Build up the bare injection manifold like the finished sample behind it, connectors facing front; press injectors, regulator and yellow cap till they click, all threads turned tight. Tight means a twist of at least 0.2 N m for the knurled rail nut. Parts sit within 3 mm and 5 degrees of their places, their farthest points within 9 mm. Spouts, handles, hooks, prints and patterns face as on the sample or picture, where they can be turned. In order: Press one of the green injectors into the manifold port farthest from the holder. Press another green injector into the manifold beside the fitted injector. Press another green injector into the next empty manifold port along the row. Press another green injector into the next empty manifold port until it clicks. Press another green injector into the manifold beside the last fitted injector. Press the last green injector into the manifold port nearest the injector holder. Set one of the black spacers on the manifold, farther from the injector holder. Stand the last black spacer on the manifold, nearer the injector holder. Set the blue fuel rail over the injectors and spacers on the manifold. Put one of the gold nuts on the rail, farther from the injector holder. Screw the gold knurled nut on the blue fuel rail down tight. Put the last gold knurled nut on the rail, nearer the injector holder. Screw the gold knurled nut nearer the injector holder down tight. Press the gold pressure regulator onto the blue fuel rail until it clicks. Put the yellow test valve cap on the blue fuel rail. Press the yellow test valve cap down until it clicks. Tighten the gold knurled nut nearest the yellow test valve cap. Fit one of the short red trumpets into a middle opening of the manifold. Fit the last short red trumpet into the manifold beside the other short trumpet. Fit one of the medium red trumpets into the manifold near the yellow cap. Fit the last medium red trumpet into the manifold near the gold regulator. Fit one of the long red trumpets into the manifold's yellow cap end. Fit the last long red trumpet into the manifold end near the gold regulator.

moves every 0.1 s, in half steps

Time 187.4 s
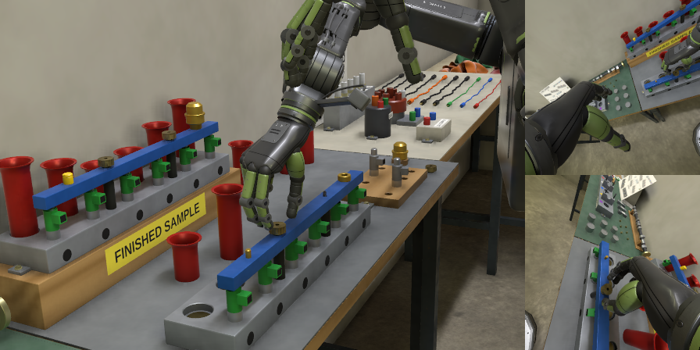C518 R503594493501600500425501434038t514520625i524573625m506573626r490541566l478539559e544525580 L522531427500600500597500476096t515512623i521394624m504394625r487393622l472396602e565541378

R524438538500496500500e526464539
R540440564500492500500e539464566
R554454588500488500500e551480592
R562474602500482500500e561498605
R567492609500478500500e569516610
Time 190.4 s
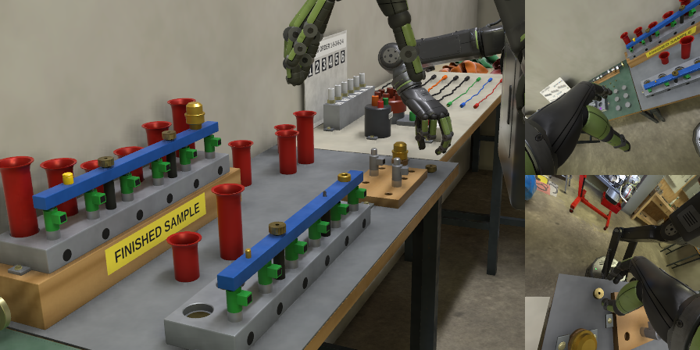C518 R593615645501600499562499421039t514520625i524573625m506574626r490541566l478539559e640551635 L523531428499600500597501476096t515512623i521394624m504394625r487393622l472396602e565542378

R504520509
R501510502
hold
hold
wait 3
R497498497
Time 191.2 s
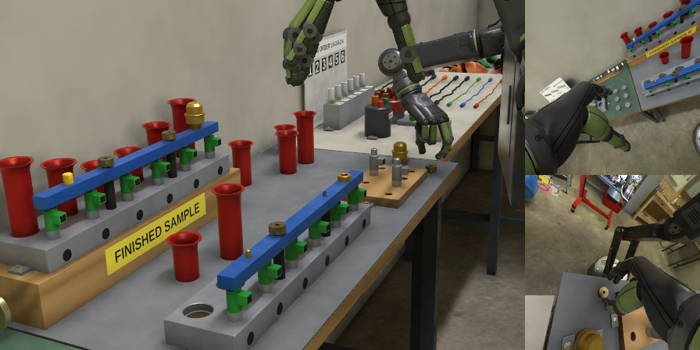C518 R594617646501600500562499421039t514520625i524573625m506574626r490541566l478539559e639551635 L523531428500600500597500476096t515512623i521394624m504394625r487393622l472396602e565542378

hold
hold
hold
R500504500
R499512498
R499530498
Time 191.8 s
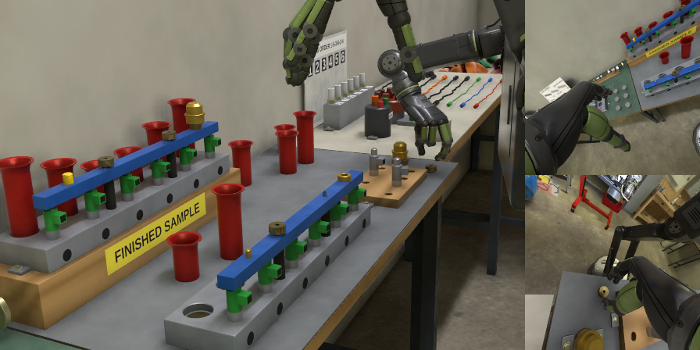C518 R593619646501600500562499421039t514520625i524573625m506574626r490541566l478539559e639551635 L523531428500600500597500476096t515512623i521394624m504394625r487393622l472396602e565542378

R497542499t501507500i500495500m500495500
R500536500
R500518500t500506500i500495500m500495500
R500506500501500502500t500506500i500495500m500494500
R499500498t500505500i500495500m500495500
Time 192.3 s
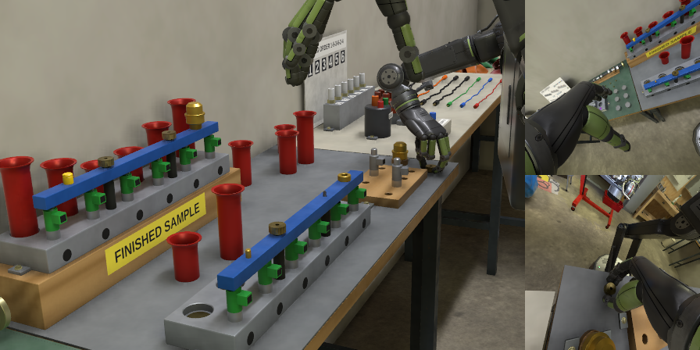C518 R593626646501600500562499421024t515528625i524567625m506567626r490541566l478539559e636551636 L523531428500600500597500476096t515512623i521394624m504394625r487393622l472396602e565542378

Rt500505500i500495500m500494500
Rt500501500i500495500m500499500
Rt500505499i499499500m500498499
Rt501510497i499498499m500496498r500500499l501501499
Rt501514495i499496498m500494497r500500497l501501497
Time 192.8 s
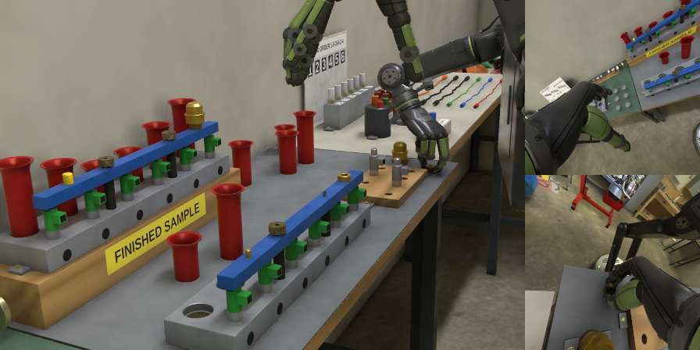C518 R593626645501600500562500421019t515530625i524564626m506564626r490541565l479539559e637551636 L523531428500600500597500476096t515512623i521394624m504394625r487393622l472396602e565542378

R500494500t501513496i499494498
R499484498r500500497l501500497
R495464493r500500497
R492444484500498500500l500500498
R476426462r500500497l500500498
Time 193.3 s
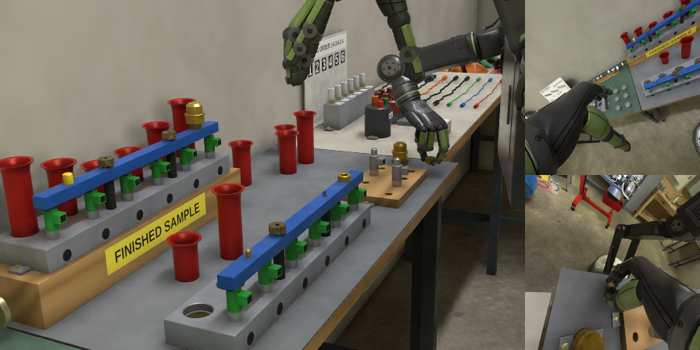C518 R592619644500600500562500422018t515531624i524564625m506564625r490541561l479539555e639551635 L523531428500600500597500476096t515512623i521394624m504394625r487393622l472396602e565542378

R461418438500496500500
R448426417499494498500r500501497l500501498
R439440404499492498500
R435454395500492500500
R432464393500492500500t500511497r499501499l500501499
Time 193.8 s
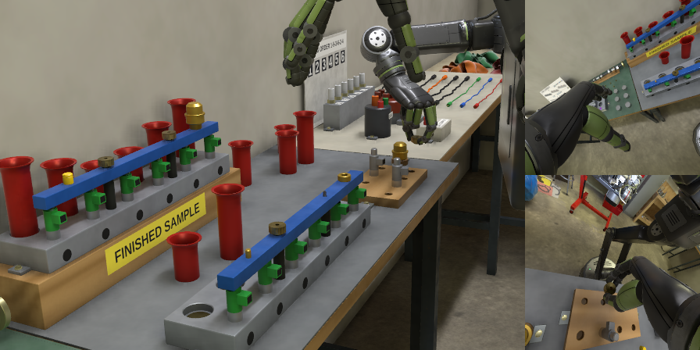C518 R579602622501600501567500425018t515531624i524564625m506564625r490541557l479540552e632550637 L523531427500600500597500476096t515512623i521394624m504394625r487393622l472396602e565542378

R432472392498490501500e418482511 Le501500502
R431476390498488501500
R431478390498488501500
R430484388498488501500
R430484388498488501500e381478480
